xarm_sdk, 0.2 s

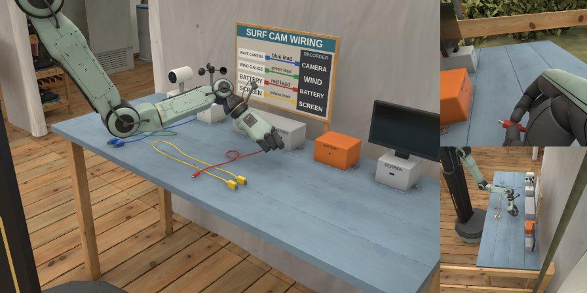R 731 -166 863, 61 -9 -79, -15 -99 -1, 0, tips 23 42 129, 25 67 131, 8 54 76, -14 52 67. Base. Camera -88 -1258 1491, 44 80 -42, 88 -48 0
arm.set_servo_cartesian([731.2, -165.8, 862.5, -179.6, -37.9, -8.8])
arm.set_gripper_position(0)
arm.move_thumb(22.6, 41.9, 128.6)
arm.move_index(24.7, 66.8, 130.9)
arm.move_middle(8.2, 54.2, 75.5)
arm.move_ring(-13.7, 51.7, 67.3)
base.move(0.0, 0.0, 0.0)

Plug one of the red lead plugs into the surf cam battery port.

arm.set_servo_cartesian([754.4, -221.7, 858.8, -180.3, -34.5, 2.6])
arm.set_gripper_position(2)
arm.move_thumb(23.6, 52.0, 123.6)
arm.move_index(26.5, 56.9, 125.0)
arm.move_middle(8.2, 53.4, 76.2)
arm.move_ring(-13.7, 51.8, 67.4)
